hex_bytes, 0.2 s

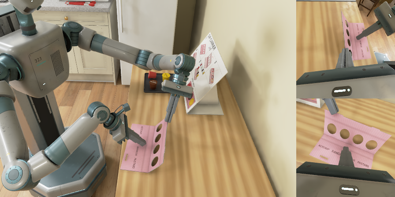R -10 805 665, 63 77 9, 14 0 -99, 0. L 103 739 745, -25 82 -51, -97 -23 11, 3. Base. Camera 834, 1 64 77, 100 -2 0

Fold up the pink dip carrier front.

85883A89B7EE7FF816FFF800800800800800800FFF800800800
